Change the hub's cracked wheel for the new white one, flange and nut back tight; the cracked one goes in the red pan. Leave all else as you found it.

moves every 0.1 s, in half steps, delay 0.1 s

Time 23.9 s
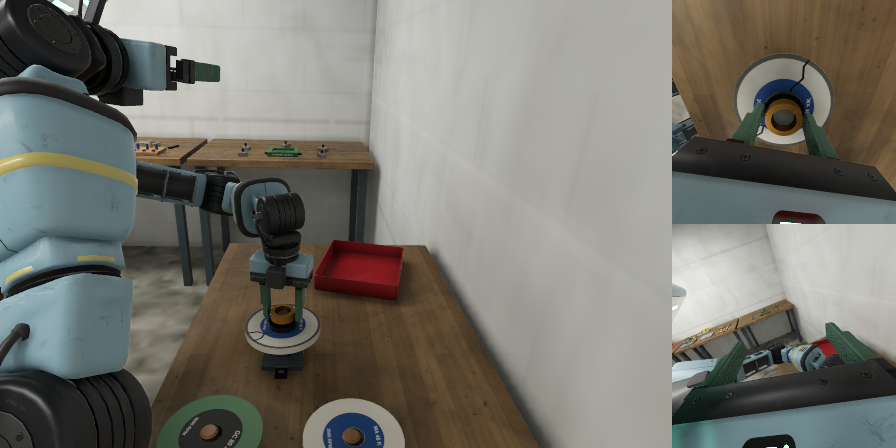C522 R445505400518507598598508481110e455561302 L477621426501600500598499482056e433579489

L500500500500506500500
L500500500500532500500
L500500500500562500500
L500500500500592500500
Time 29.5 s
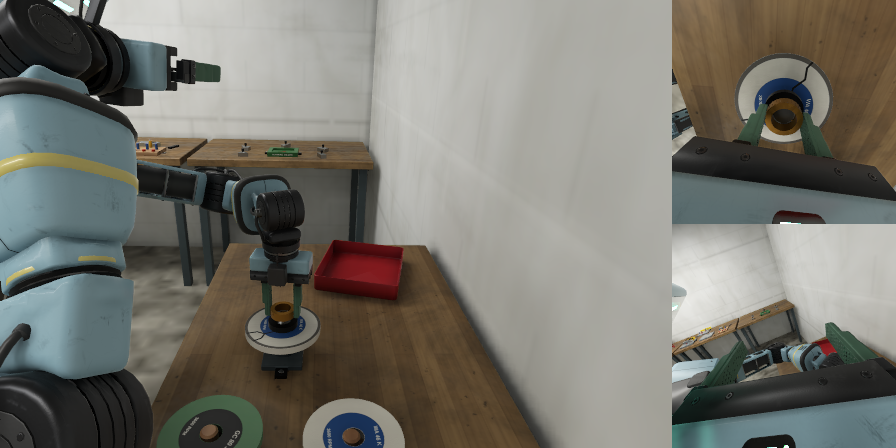C522 R445505400518507598598508481110e455561302 L477619426501600500600499491046e433578489

L501472503500504500500
L509470510500512500500
L515478522500524500500
L525488537500540500500
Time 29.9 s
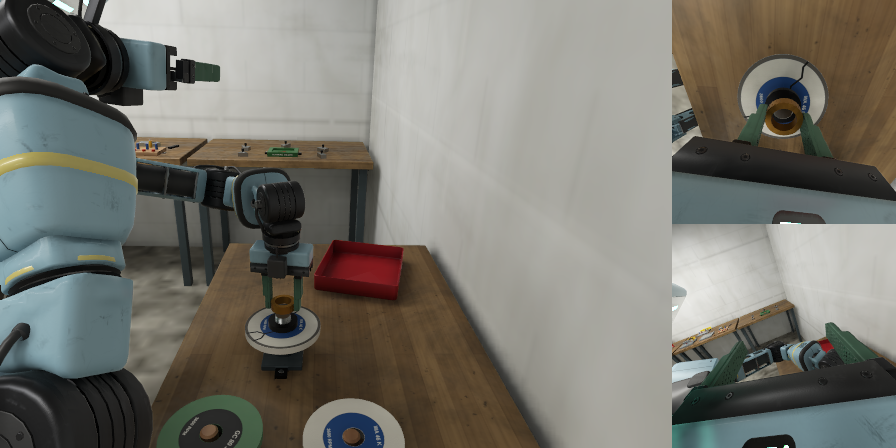C522 R445505400518507598598508481110e455561302 L478615428501600499599499484046e433575490

L536494553500556500500
L544498565500572500500e494452530
L550496572501582498500e495436533
L553494575501586498500e494452524
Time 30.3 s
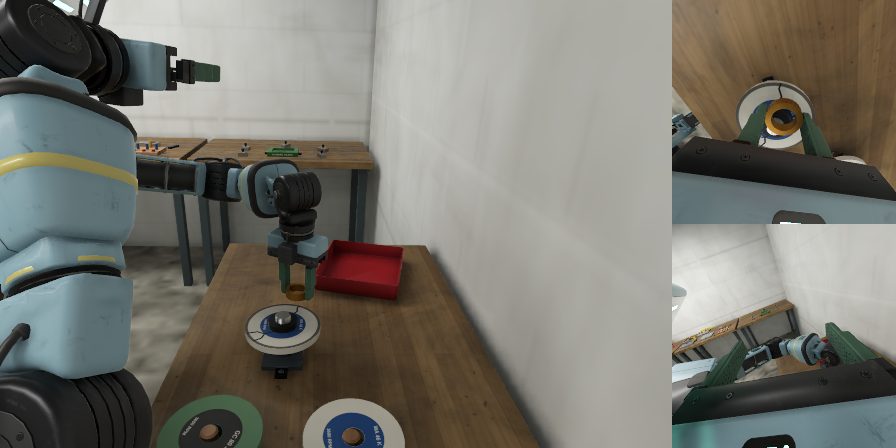C522 R445505400519507598598508481110e456561302 L486613439500600500582500443046e432566496

L553496575500586500500
L550500572500580500500
L544506565501574498500
L533522549501558498500
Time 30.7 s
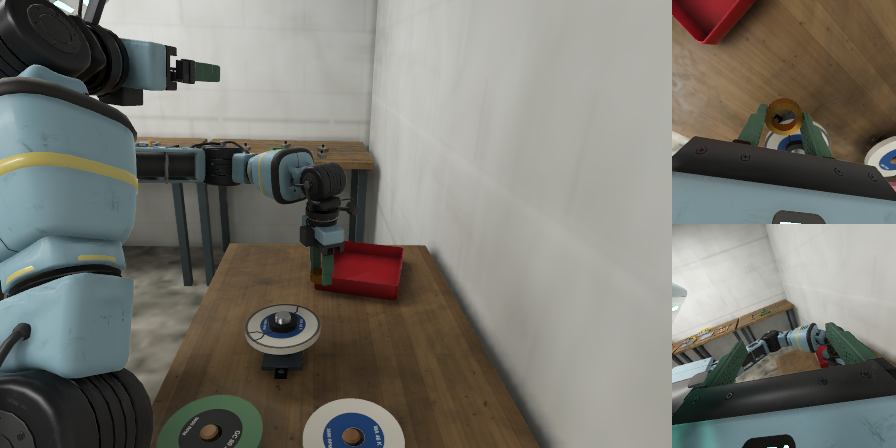C522 R445505400519507598598508481110e456561302 L497613455500600499535499406046e432562497

L521540531501536498500
L512562514501520498500
L505578504
L501584503500502500500
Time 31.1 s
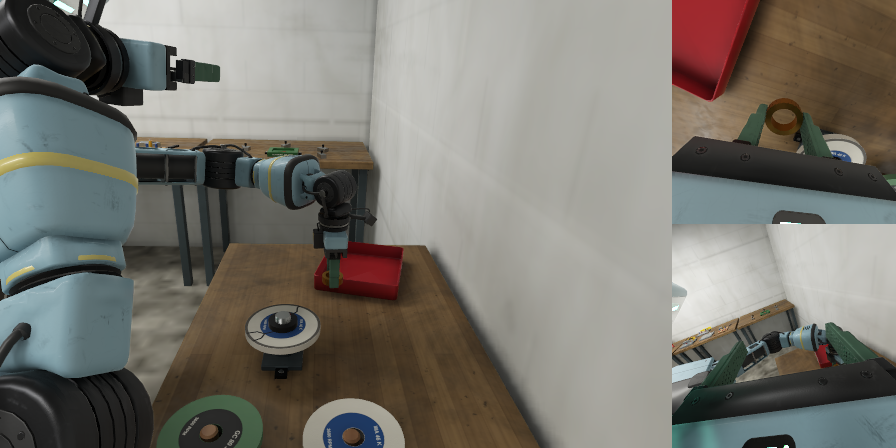C522 R445505400519507598598508481110e456561302 L501624461501600500511500401046e432567496

L500584500
L500568500
L498548499
L500530500
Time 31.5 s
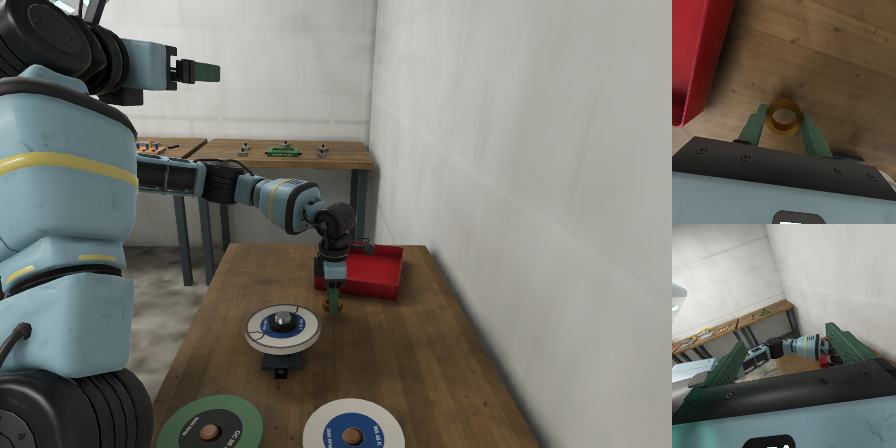C522 R445505400519507598598508481110e456561302 L501640461501600500510500401046e431574494

L500522500
L500512500
hold
hold
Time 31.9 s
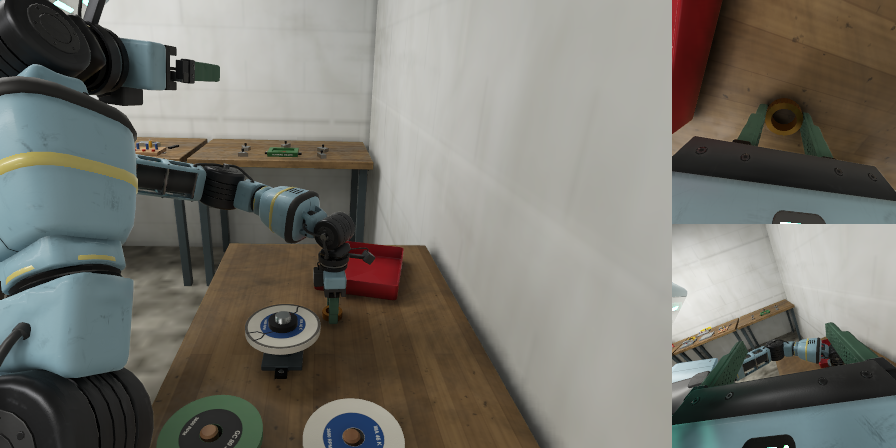C522 R444505400518507598598508481110e456561302 L501643461501600500511500401046e431575493

L498504499500500500518
hold
hold
hold
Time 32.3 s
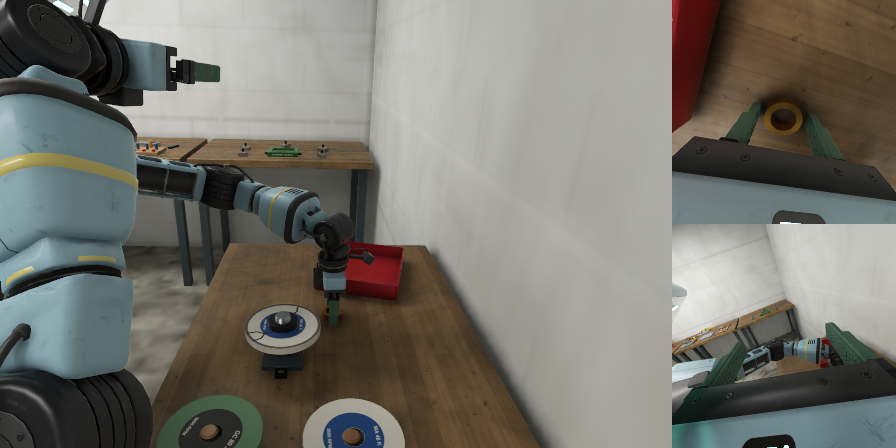C522 R445505400518507598598508481110e456561302 L501644461501600500510500401064e431575493

L500498500
L500484500
L500462500498502499500
L502440501499504497500
L502426501499504493500
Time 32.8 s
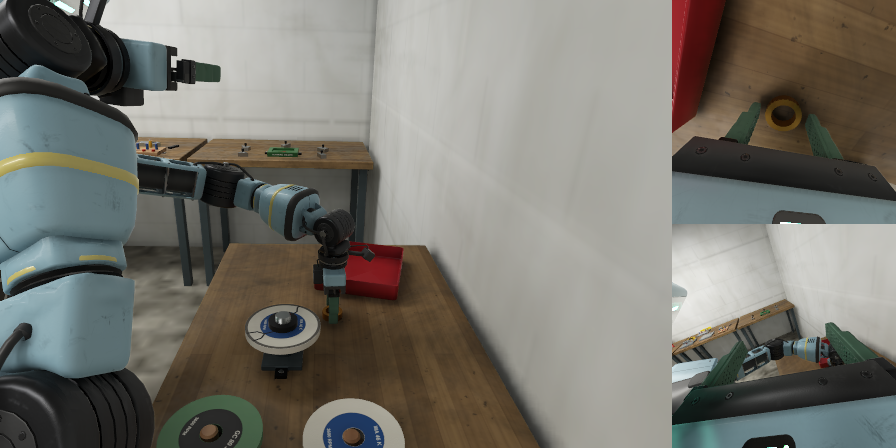C522 R445505400518507598598508481110e456561302 L501638461501600499510499400064e431572495

L503416499500506489500
L498414495499508487500
L490426483500510485500
L480446470500510485504
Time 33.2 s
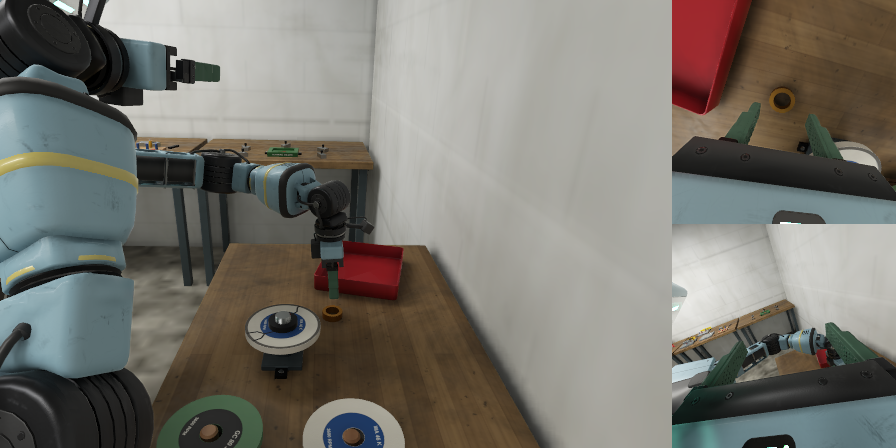C522 R445505400518507598598508481110e456561302 L501621460510599499504498400064e428565501

L470468452498512484500
L461486440499512482500
L455498433499512482500
L452500429499512482505e491502507
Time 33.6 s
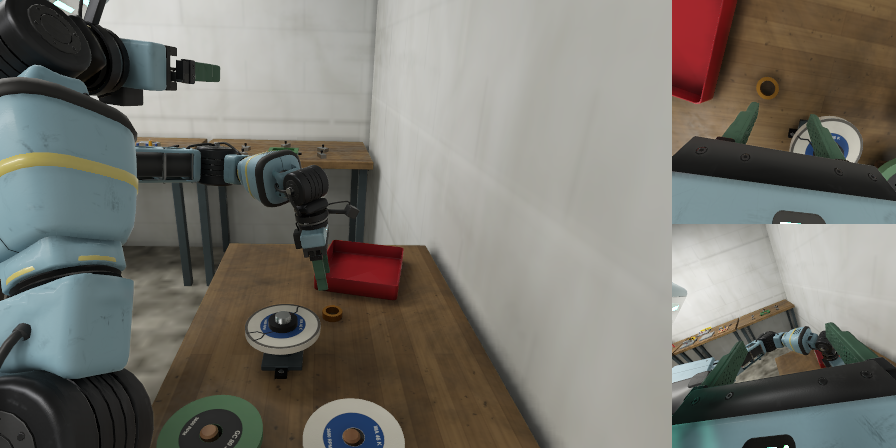C522 R445505400518507598598508481110e456561302 L494615449523597497496498400068e425565504

L451502427498512480500
L452502429498512480500
L453504432498512484500
L462500442500512485503
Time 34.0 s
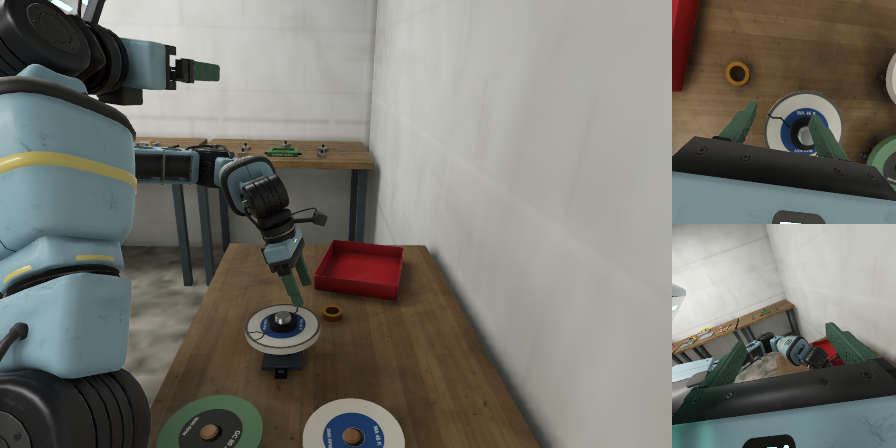C522 R445505400518507598598508481110e455561302 L484615434537593494486499401073e425567504

L471502457500508489500
L481502472499504493500
L492500488499502497500
hold
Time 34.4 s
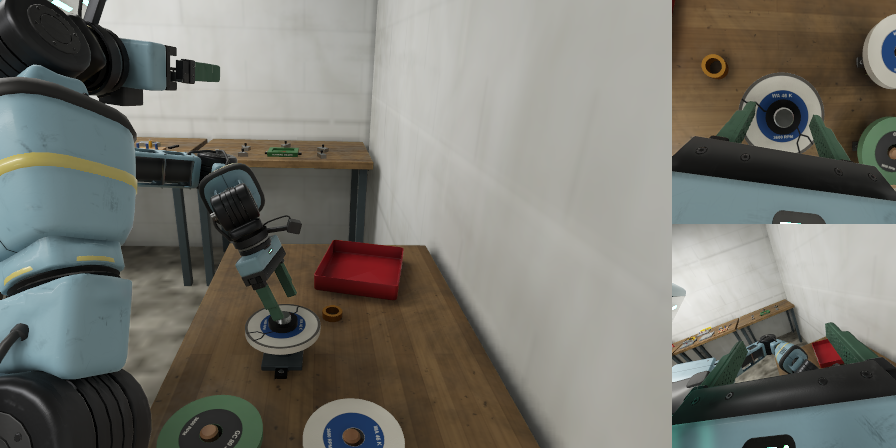C522 R445505400518507598598508481110e455561302 L478615426543590491481500402076e426569502

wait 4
L500500500
hold
hold
L501512498
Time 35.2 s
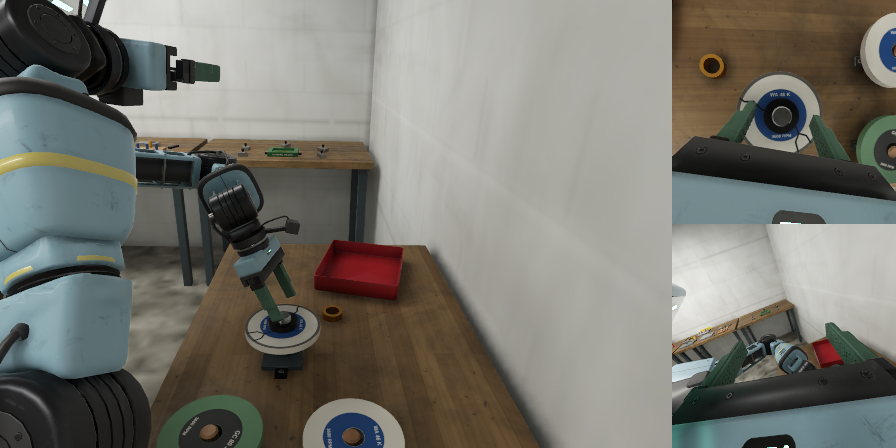C522 R445505400518507598598508481110e455561302 L478615426543590491481500402076e426569502

L501524498
L500534500
L498534499
L498528499
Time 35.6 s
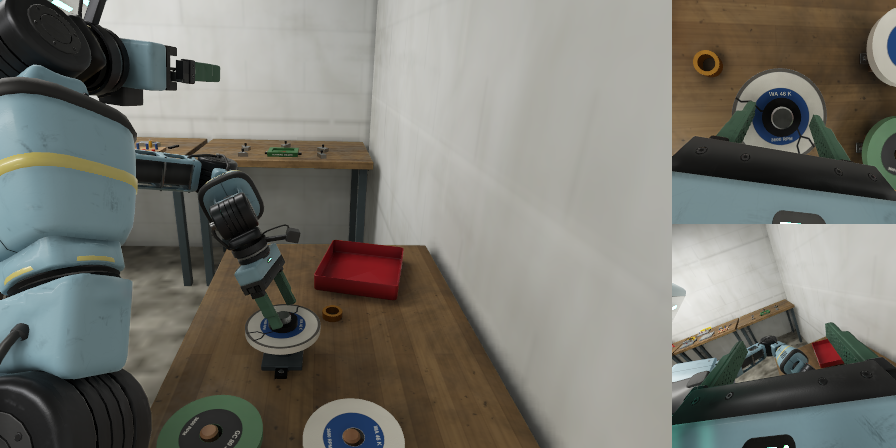C522 R445505400518507598598508481110e455561302 L478621426543590491481500402076e425572502

L500518500
L500510500
hold
hold
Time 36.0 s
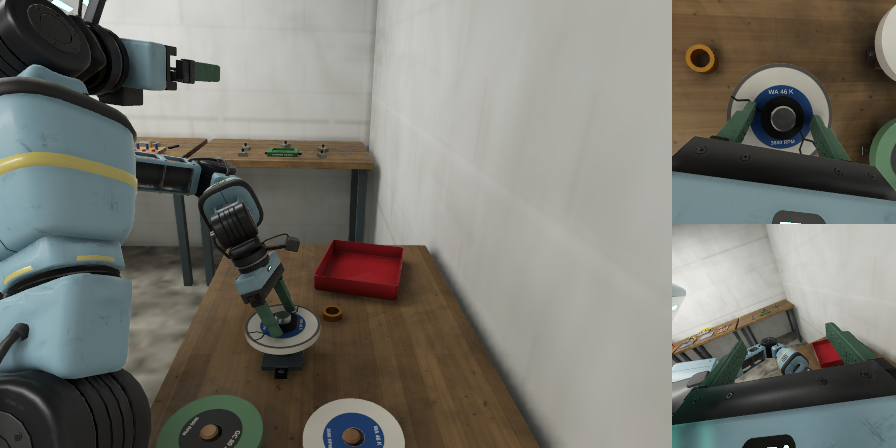C522 R445505400518507598598508481110e455561302 L478624425543590491481500402076e425574502

L500500500500500500470
hold
hold
hold
hold
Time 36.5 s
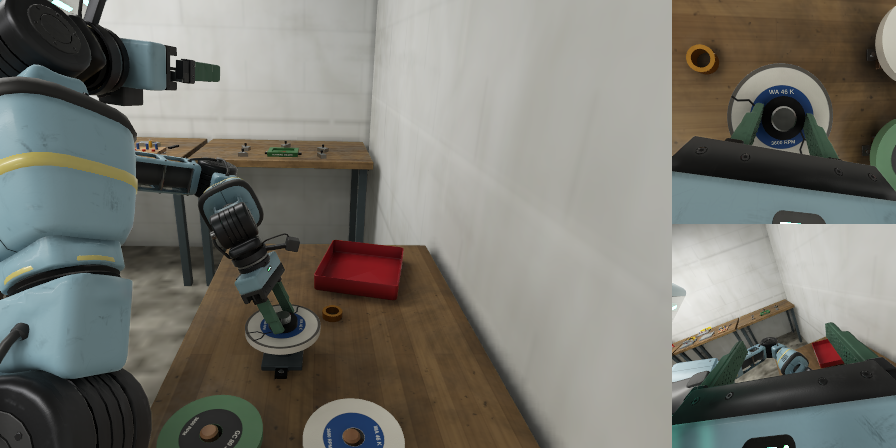C522 R445505400518507598598508481110e455561302 L478624426543590492481500402056e425573502

hold
L500486500500500500500
L500472500e506480501
L501458498
L504456500
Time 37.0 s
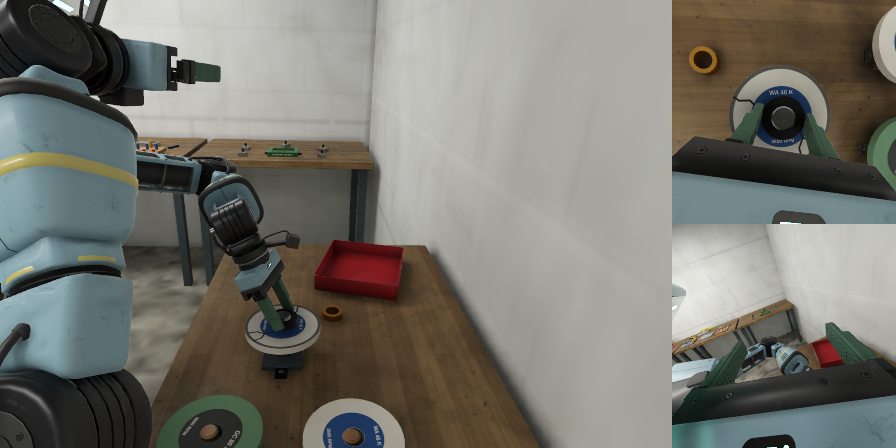C522 R445505400518507598598508481110e455561302 L478620426543590492481500402056e426570502

L515462504
L533474510500498500500
L556486516500494500500
L577492522501492498500
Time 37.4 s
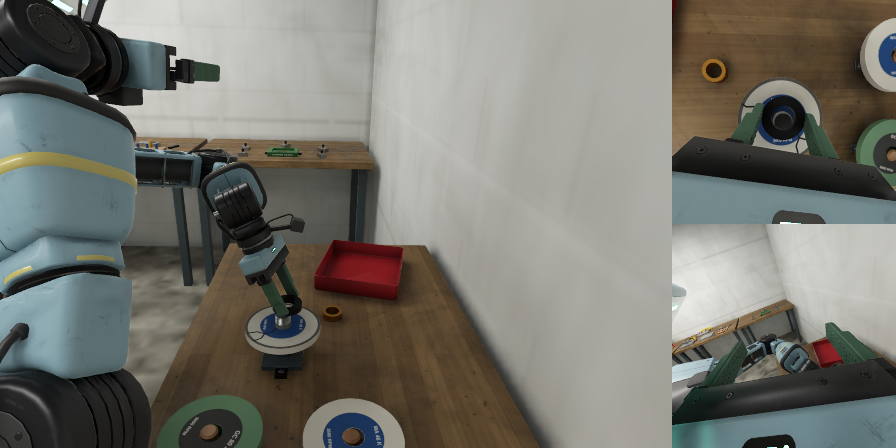C522 R444505400518507598598508481110e455561302 L483613427543590492482500402056e427568501

L589496525501492498500
L591496526500492500500
L591494526500492500500
L589496525501492498500e524488469
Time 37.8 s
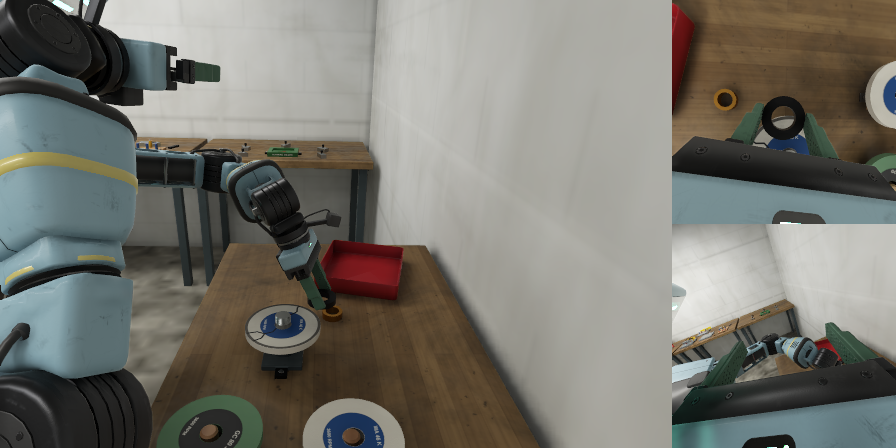C522 R445505400519507598598508481110e455561302 L502613432543590495488500401056e432567496

L582506522499494497500e524492469
L570516519499494497500
L550536515
L533550510501496498500
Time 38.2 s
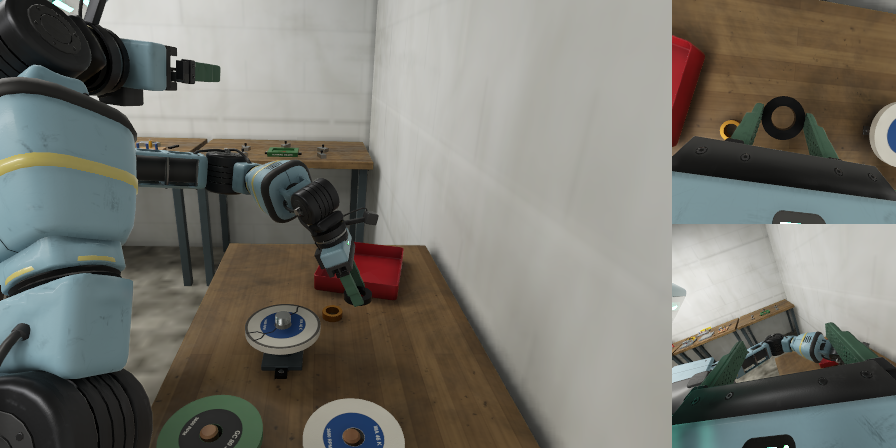C522 R445505400519507598598508481110e455561302 L518615437543590497493500400056e436567489

L515568504
L506578501500500500500
L499580502
L498570499
